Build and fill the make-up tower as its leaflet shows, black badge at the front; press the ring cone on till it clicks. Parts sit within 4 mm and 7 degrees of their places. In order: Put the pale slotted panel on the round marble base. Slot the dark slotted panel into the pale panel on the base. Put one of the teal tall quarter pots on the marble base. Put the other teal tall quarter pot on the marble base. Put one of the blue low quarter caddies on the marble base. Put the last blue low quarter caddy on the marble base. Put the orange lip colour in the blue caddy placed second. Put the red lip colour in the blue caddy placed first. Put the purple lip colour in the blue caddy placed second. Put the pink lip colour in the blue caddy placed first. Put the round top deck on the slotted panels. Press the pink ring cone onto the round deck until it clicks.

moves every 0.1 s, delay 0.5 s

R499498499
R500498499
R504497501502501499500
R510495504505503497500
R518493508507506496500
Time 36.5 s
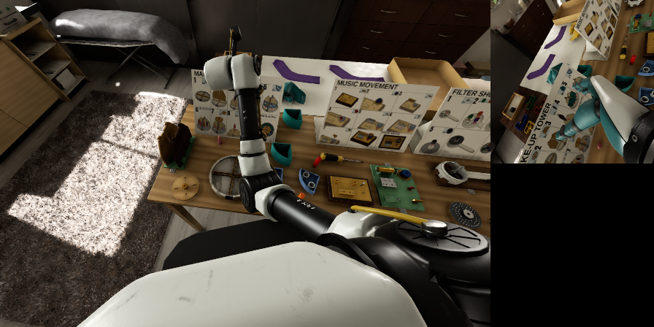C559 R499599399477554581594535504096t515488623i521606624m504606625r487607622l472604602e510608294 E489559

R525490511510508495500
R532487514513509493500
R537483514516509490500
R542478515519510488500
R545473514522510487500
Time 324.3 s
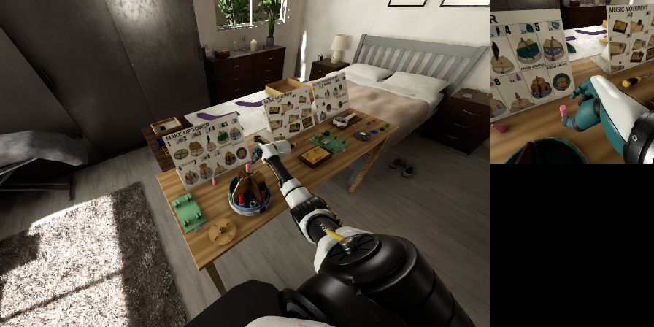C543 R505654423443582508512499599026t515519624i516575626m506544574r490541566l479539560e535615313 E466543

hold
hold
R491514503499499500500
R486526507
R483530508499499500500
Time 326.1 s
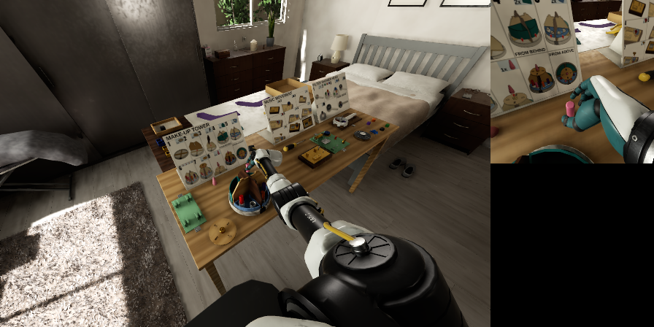C543 R499670427443582506511500599026t515519624i516575626m506544574r490541566l479539560e521608321 E466543

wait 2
Rt500506500i500494500
hold
Ri500494500
Rt500505500i500493500
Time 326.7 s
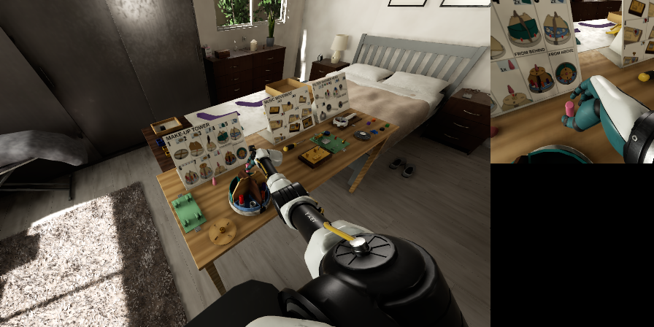C543 R499670427443582506511500599026t515519624i516575626m506544574r490541566l479539560e521608321 E466543

Ri500493500
Rt500504500i500493500
Rt500504500i500493500
Rt499505500i500493500
Ri500493500
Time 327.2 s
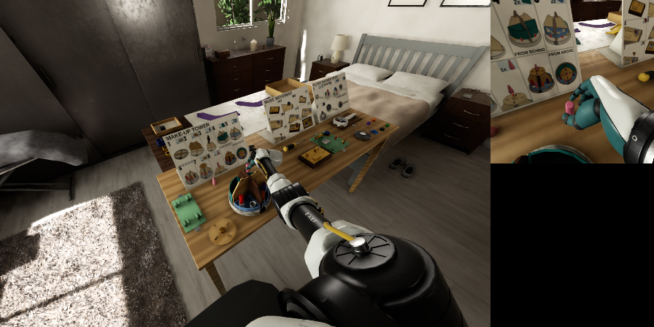C543 R499670427443582506511500599017t515524624i516569626m506544574r490541566l479539560e521608321 E466543

Rt500507498i501491497r500500499
Rt502521493i504478490m500500497r500500497l500500498
Rt504533485i507468482
Rt505536483i507466481m500500497r500500497l501500497
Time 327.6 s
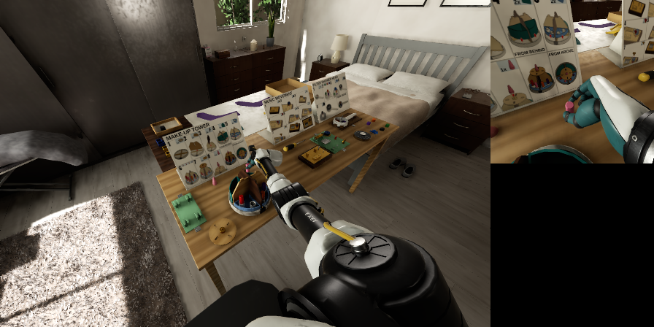C543 R499670427443582506511500599008t515529625i516561626m506544574r490541566l479539560e521608321 E466543

Rt505537483i507466481m500500497r500500497
R497496495m500500497l501500497
R497491495t505536484m500500497r500500497
R498486496m500500497l500500498
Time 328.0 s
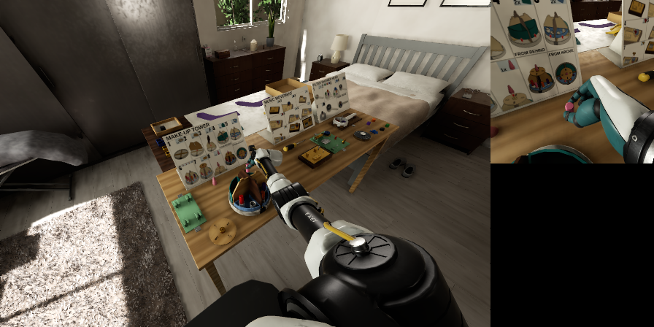C543 R499670427443582506511500599006t515529625i516558626m506544573r490541565l479539559e521608321 E466543

R497482497m500500497r499500497l500500498
R497485497
Rm500500497r500501497l500501498
hold
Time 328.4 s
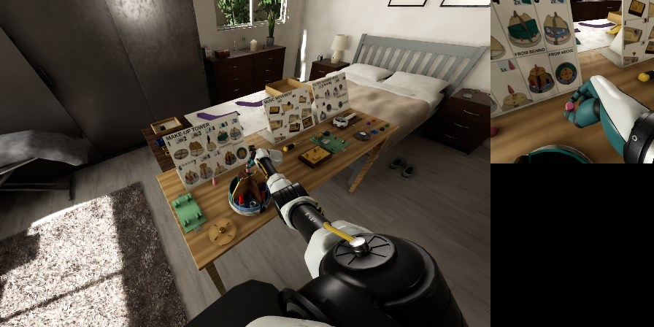C543 R499669427443582506511500599005t515530624i516558625m506544569r491541561l479539556e522609320 E466543

hold
R497501498m500501498r499501499l500501499
hold
hold
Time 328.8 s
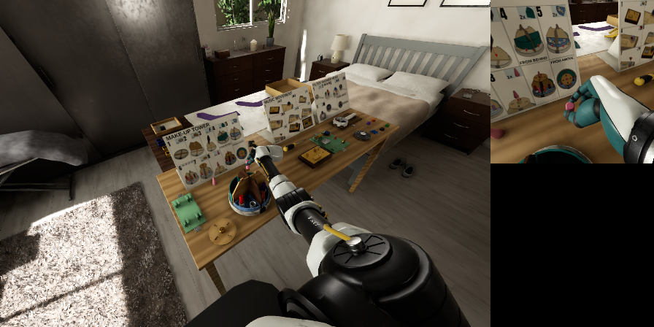C543 R499662427443582507511500599005t515530624i516558625m506544566r490540558l479540553e524611319 E466543

R498501498r500501499l500501499
hold
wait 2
R503493499499506499500
R509484500499513499500
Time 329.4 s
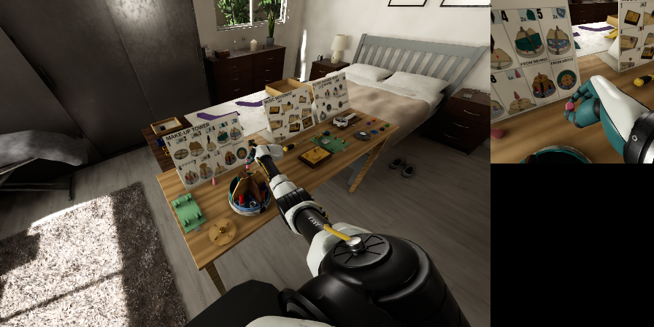C543 R499662427443582506511500599006t515530624i516558625m506545563r490542557l478541552e524611319 E466543

R515475500500519500500
R518470500500522500500
R520466501500525500500
R519465502500526500500
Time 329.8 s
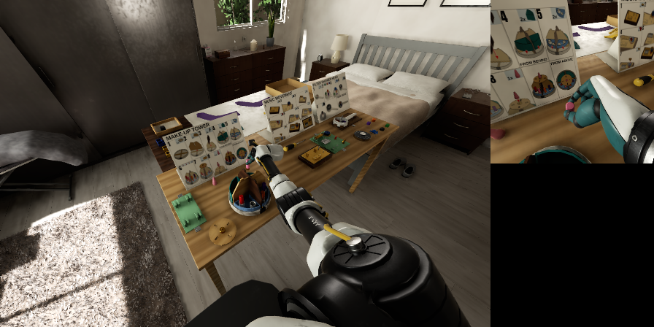C543 R500661427443582508515500599006t515530624i516558625m506545563r490543556l478542551e525611318 E466543

R519465503500526500500
R519466503499526499500
R518468503499525499500
R516471503500523499500t506536483i507466482r500501500
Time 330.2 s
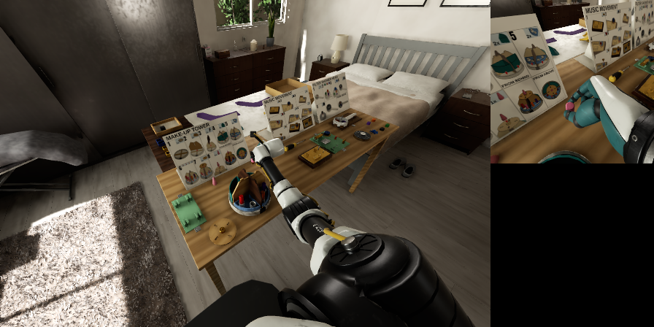C543 R509648428448582526545500589006t515530624i516558625m506545563r490543556l478542551e530616313 E466543

R513476503500519500500
R510480503499517500500
R508483503499514500500
R506487503499511499500
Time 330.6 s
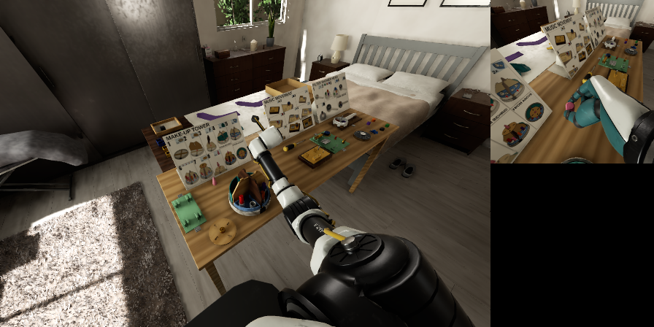C543 R520633430462582543575500567006t515530624i516558625m506545563r490543556l478542551e529614315 E466543

R503494502500506499500
hold
hold
hold
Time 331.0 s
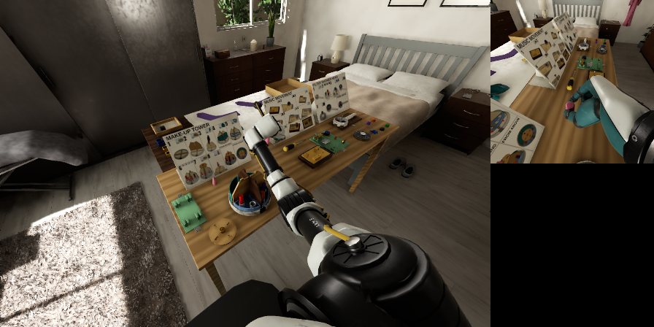C543 R526622431473582551589501545005t516531624i516559626m506545563r490543556l478542551e524610319 E466543

Rt505534484i508464480
hold
hold
hold
hold
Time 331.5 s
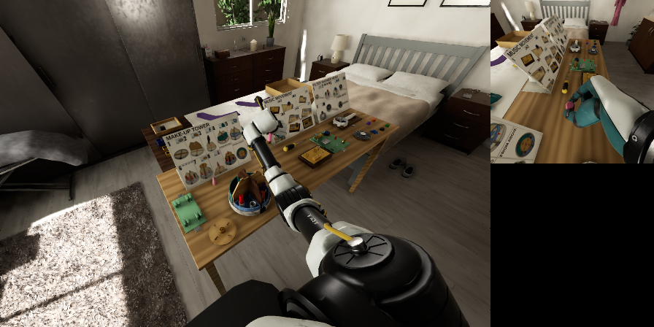C543 R528620431477582553591500540005t516532624i516559626m506545563r490543556l478542551e523609320 E466543

R496505502
R495506502
hold
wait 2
B501501499
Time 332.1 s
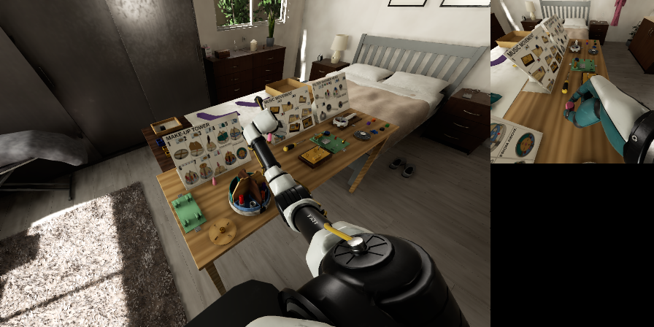C543 R528620431477582553591500541005t516531624i516559626m506545563r490543556l478542551e523609320 E466543

B503506495
B506512489
B510519483
B514526476
B518533471
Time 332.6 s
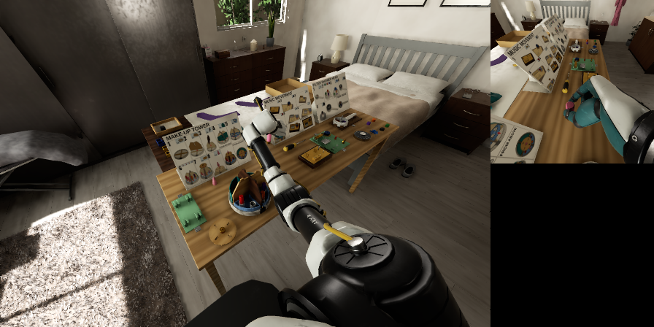C543 R527621431477582553591500541005t516531624i516559626m506545563r490543556l478542551e523609320 E466543

B522538466
Rt504534484 B525544460
B527548456
B530552452
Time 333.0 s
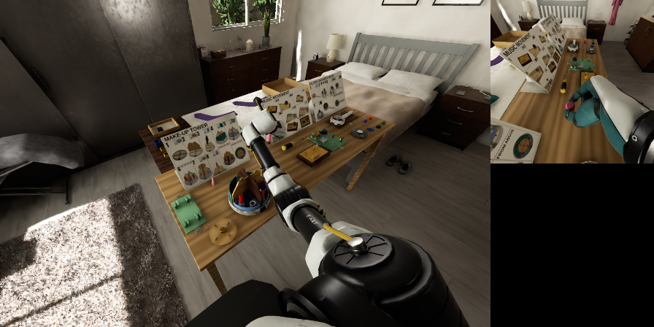C543 R526621431477582553591500541005t516531624i516559626m506545563r490543556l478542551e521609320 E466543

B532555449
B535563441
B536565441
B535562443
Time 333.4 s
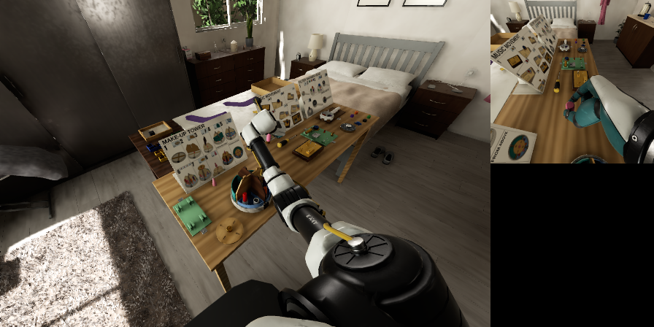C543 R526621431477582553591500541005t516531624i516559626m506545563r490543556l478542551e520609319 E466543

R501479487 B535561443
R486475503506496502500 B536560444
R482481508 B537559445
R486486504504498500500 B537559445
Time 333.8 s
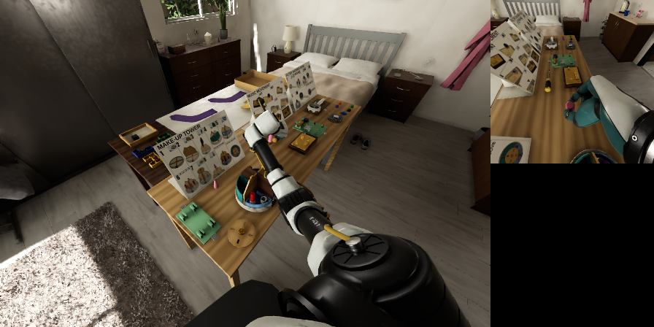C545 R533626422478583551592500540005t516531624i516559626m506545563r490543556l478542551e536612300 E466543

R492489498t503534485 B535557447
R497487494 B532554450
R497482494504498501500 B529551454
R493479497506497502500 B526547457
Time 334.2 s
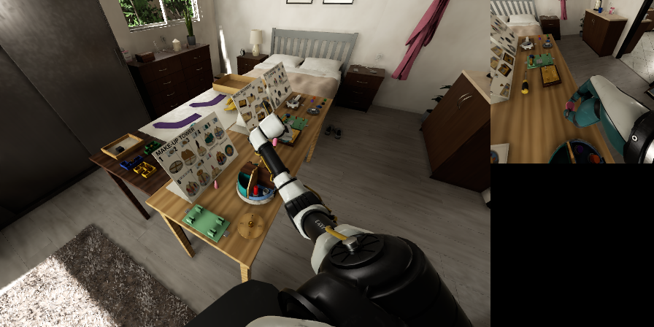C544 R533624424477583551592501540005t516531624i516559626m506545563r490543556l478542551e532612309 E466543

R490478499 B523541462
R490481499 B520536467
R492484499 B516529473
B513523479
